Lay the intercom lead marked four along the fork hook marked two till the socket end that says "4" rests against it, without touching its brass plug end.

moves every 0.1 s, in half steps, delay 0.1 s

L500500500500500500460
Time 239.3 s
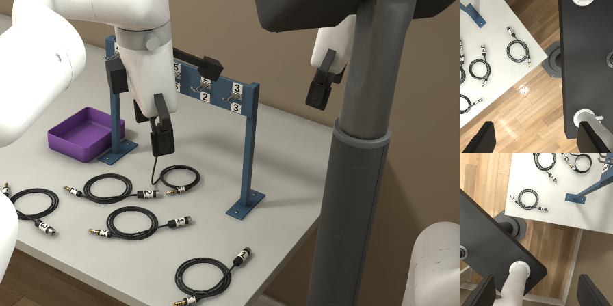C534 R544648512486599503536502593089e634630461 L480654485509600502534498406089e440617387

L498508508500500496460
L496520522502498490460
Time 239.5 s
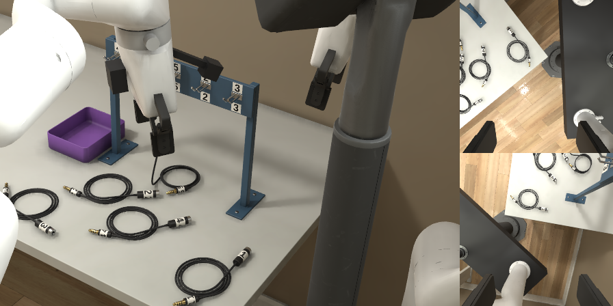C534 R544648512486599503536502593089e634630461 L480654485510599502534498406075e440617387

L491540542504496482460
L489556558508496478475
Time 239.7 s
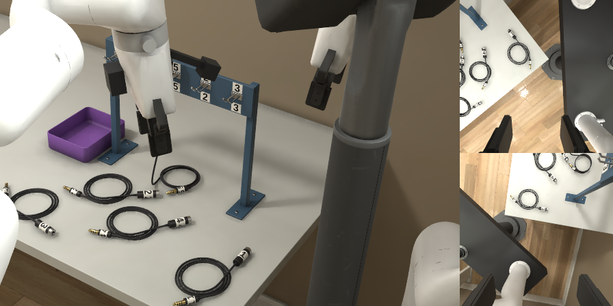C534 R544648512486599503536502593089e634630461 L479658489515599503535497406037e439617388

L487568572510496474500
L485576582510496472500
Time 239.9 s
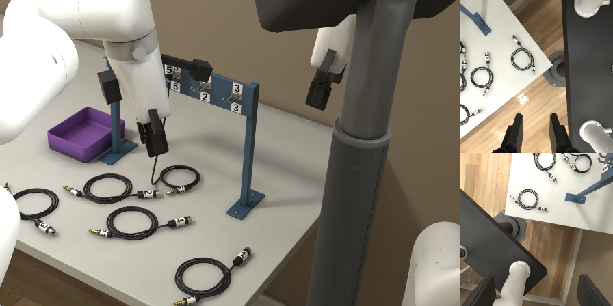C534 R544648512486599503536502593089e634630461 L478662494520598505535497406032e439617388

L481580586510496474500
L481582588512496476500
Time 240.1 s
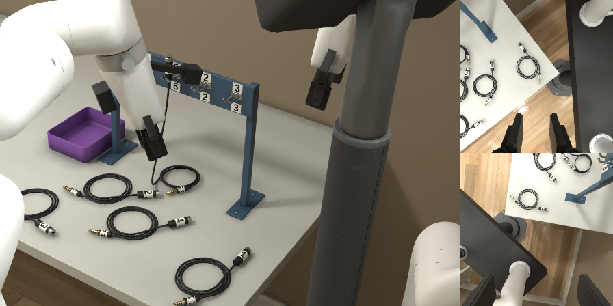C534 R544648512486599503536502593089e634630461 L477671504531595508536496407032e440616393

L481582588512496478500
L481584588512496478500
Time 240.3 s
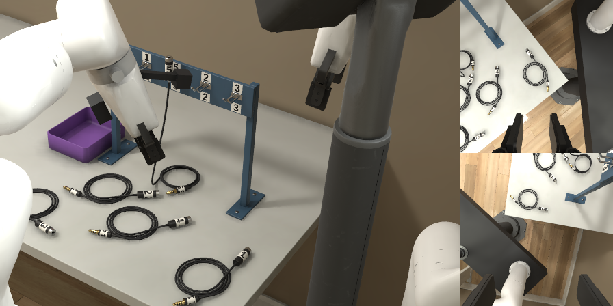C534 R544648512486599503536502593089e634630461 L476677510536593510537496407032e440616396

L483584588512496480500
L487584586512496480500
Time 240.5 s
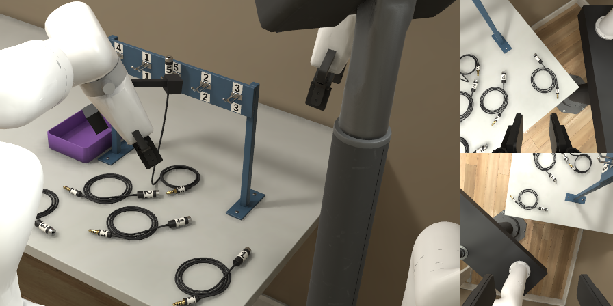C534 R544648512486599503536502593089e634630461 L474685518542590513537496407032e441617402

L491586584512496482500
L495590582512496482500
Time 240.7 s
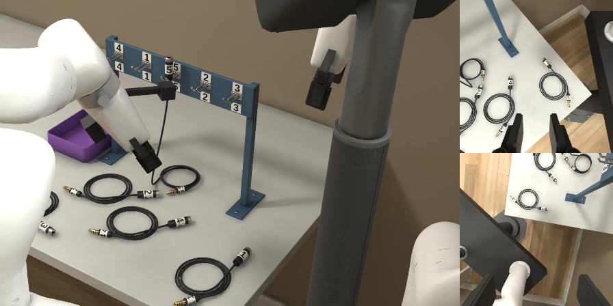C534 R544648512486599504536502593089e634630461 L473695528549586517538497408032e443619414

L503592580514496482500
L511596576512496484500
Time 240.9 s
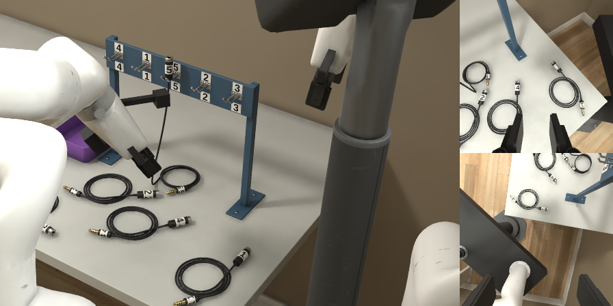C534 R544648512486599504536502593089e634630461 L473703536553582520539498408032e445621422

L517596568512496486500
L527596560510496488500
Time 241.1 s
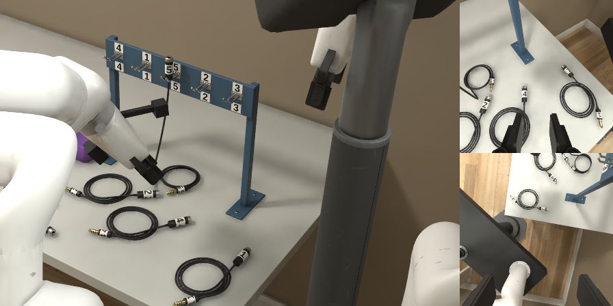C534 R544648512486599504536502593089e634630461 L474712543557579523540498408032e446625430

L533588548508496492500
L535576539
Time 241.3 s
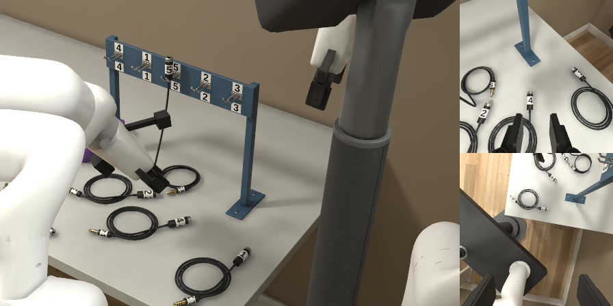C534 R544648512486599504536502593089e634630461 L476719546559577525541499409032e446627434

L532560528504500498500
L526546520
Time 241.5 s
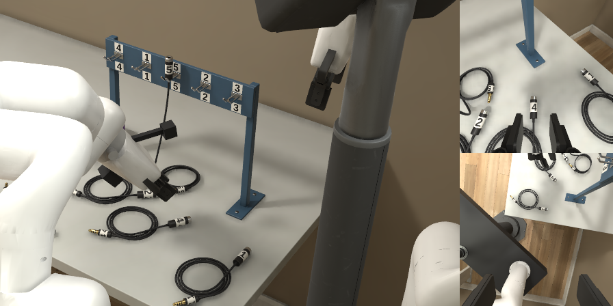C534 R544648512486599504536502593089e634630461 L480726550559576526541500409032e447631439

L518530512
L510514506
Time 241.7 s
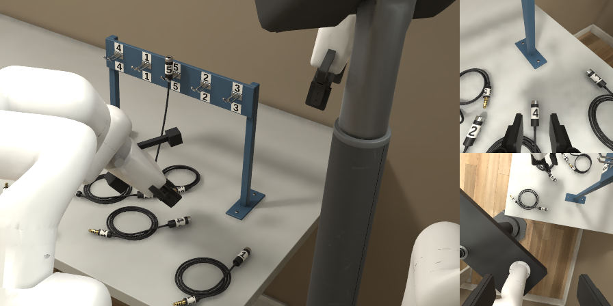C534 R544648512486599503536502593089e634630461 L482731551560576527541500409032e448634443

hold
hold
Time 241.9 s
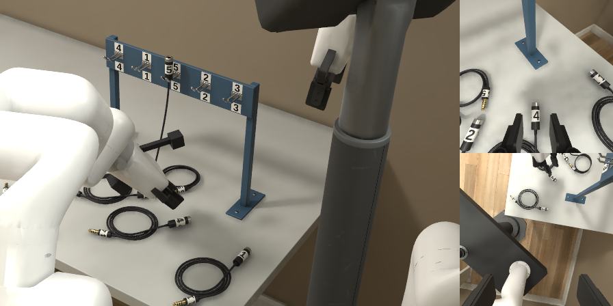C534 R544648512486599503536502593089e634630461 L483732552560575527541500409032e448635444

hold
hold
L510516506e512510510
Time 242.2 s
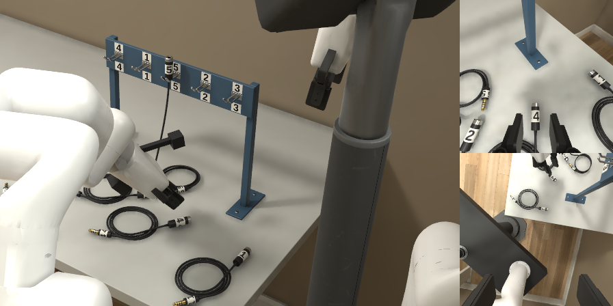C534 R544648512486599503536502593089e634630461 L483731552560575527541500409032e448635444

L522534512500498500500
L534554515
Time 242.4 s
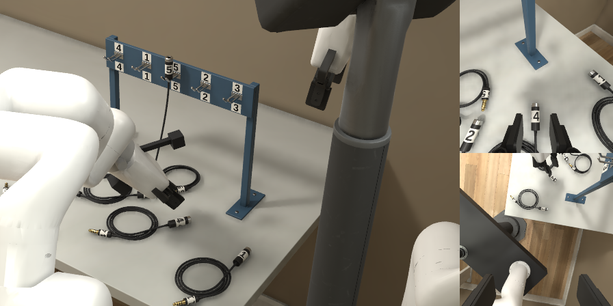C534 R544648512486599503536502593089e634630461 L484733552560575527541500409032e450636445

L532558518500498500500
L524552518
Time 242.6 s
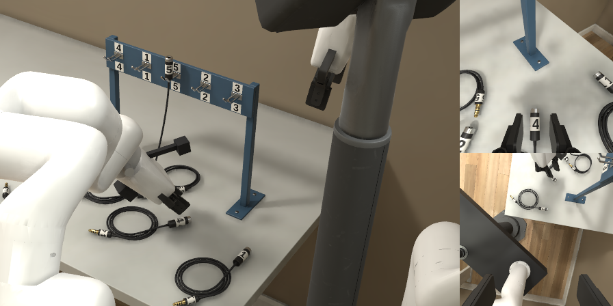C534 R544648512486599503536502593089e634630461 L486737553560575527541500409032e451638447

L522544510
L514528508
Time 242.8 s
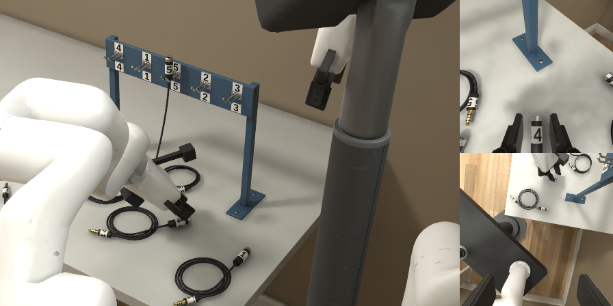C534 R544648512486599503536502593089e634630461 L489743555560576527542500409032e452643451

L508518504
L502510502
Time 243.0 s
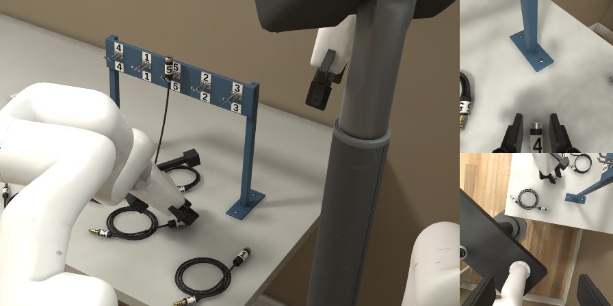C534 R544648512486599503536502593089e634630461 L491746556560576527542500409032e453644452

hold
hold
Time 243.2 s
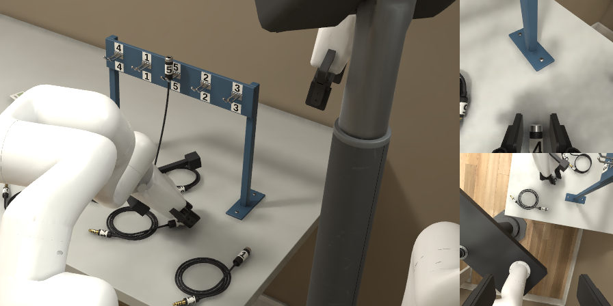C534 R544648512486599503536502593089e634630461 L491746556560575528542500409032e453644452

L500500500500500500468
hold
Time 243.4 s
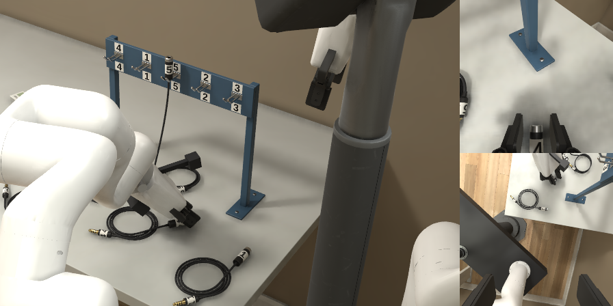C534 R544648512486599503536502593089e634630461 L491746556560575528542500409029e453644452

hold
hold
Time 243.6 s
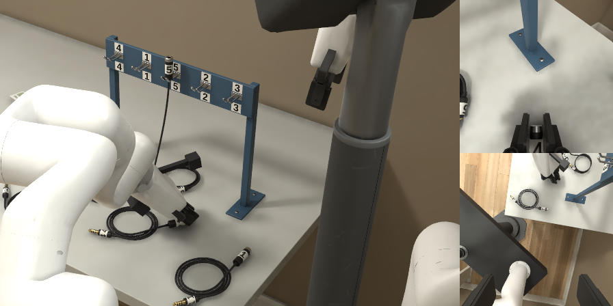C534 R544648512486599503536502593089e634630461 L491746556560575527542500409014e453644452

hold
hold
L498478500
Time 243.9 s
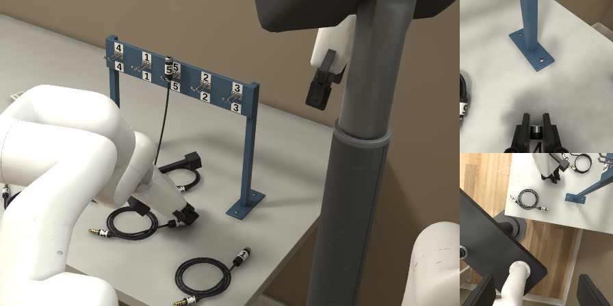C534 R544648512486599503536502593089e634630461 L491746556560575527542500409014e453644452

L498454498500498498500
L498424500506496490500
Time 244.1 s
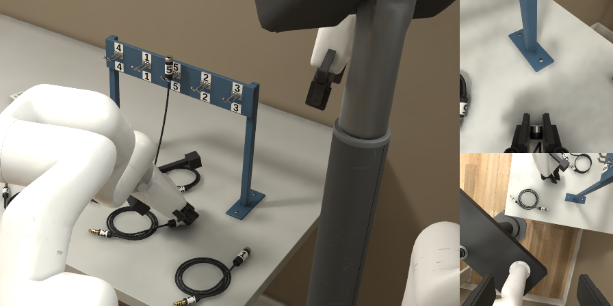C534 R544648512486599503536502593089e634630461 L491745556560575527542500409014e452644452

L500414498510494482500
L498410498514492472500
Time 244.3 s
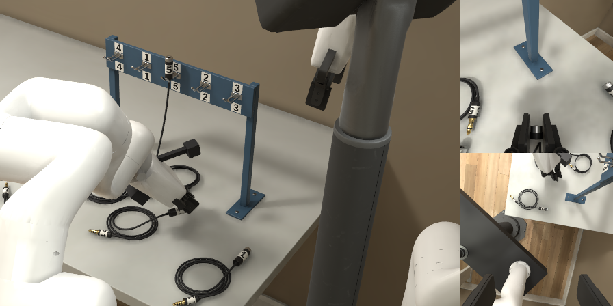C534 R544648512486599503536502593089e634630461 L491737556562573530543500410014e452640449

L500404502517490466500
L498410502519490462500
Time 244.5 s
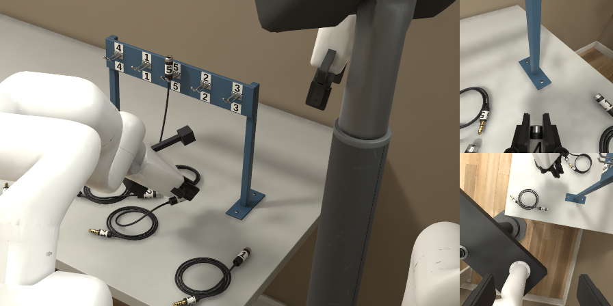C534 R544648512486599503536502593089e634630461 L491726556569562537547500412014e447635444

L496412502521490462500
L494410504523490462500
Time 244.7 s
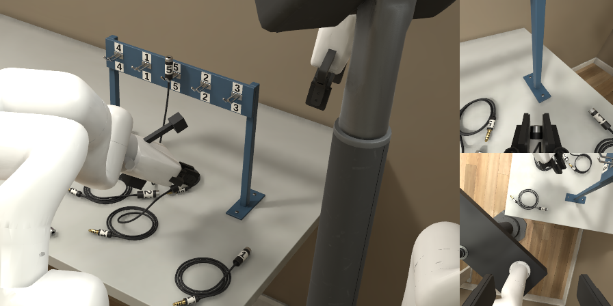C534 R544648512486599503536502593089e634630461 L490718556575550543550500413014e444632441

L494410504523490464500e486478470
L494412502523490464500
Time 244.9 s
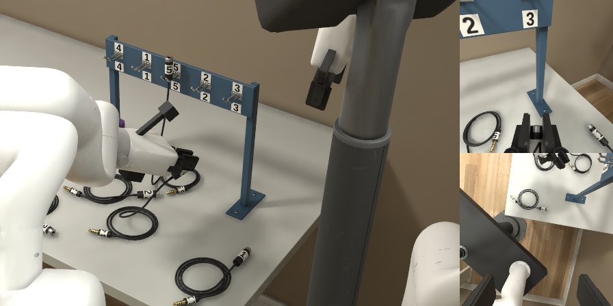C534 R544648512486599503536502593089e634630461 L490709556579537549553500415014e442630438

L492412502523490464500
L490410504525488464500
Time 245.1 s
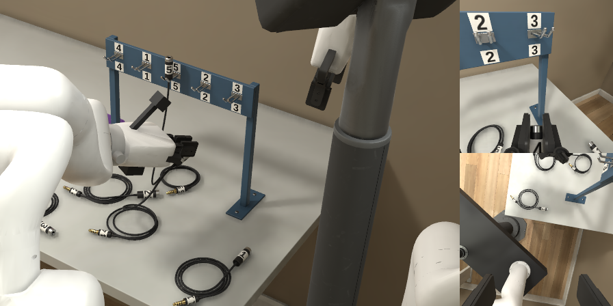C534 R544648512486599503536502593089e634630461 L489700556580524554556500417014e441628436

L490412504525488466500
L492412502527490466500
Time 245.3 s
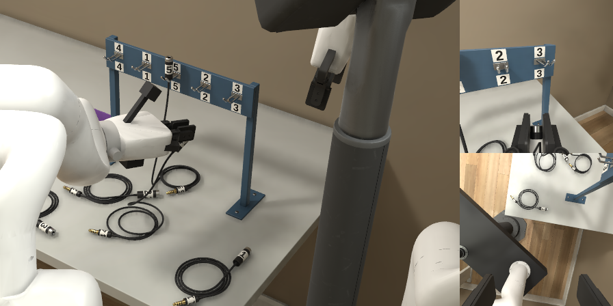C534 R544648512486599503536502593089e634630461 L488692557580510559559500420014e440627434

L488412504527490466500
L488414504527490466500
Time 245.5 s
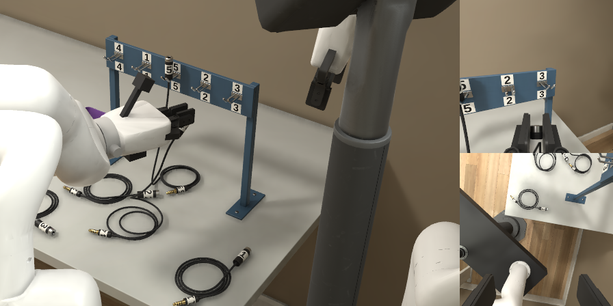C534 R544648512486599503536502593089e634630461 L487685557579500562562500421014e440626433

L492412502530490468500
L492412502530488468500
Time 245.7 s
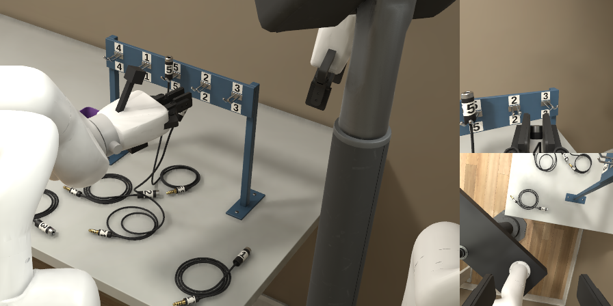C534 R544648512486599503536502593089e634630461 L486677557576485564564500423014e439626432

L488416504530488468500
L494424512530490468500
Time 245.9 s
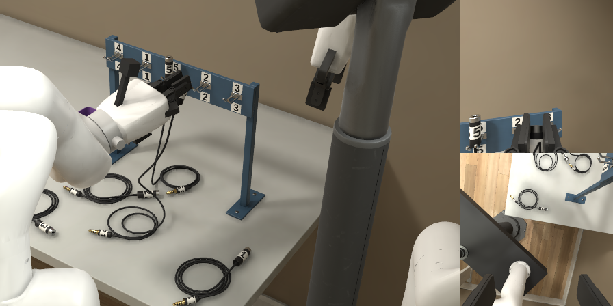C534 R544648512486599503536502593089e634630461 L485669558571472565567500426014e439625431

L498442520528490472500
L506486528526492476500
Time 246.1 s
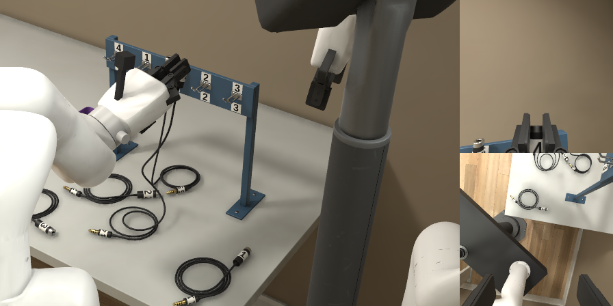C534 R544648512486599503536502593089e634630461 L485661559565459564570500428014e439626431

L512528530520494480500
L516554528512496488500
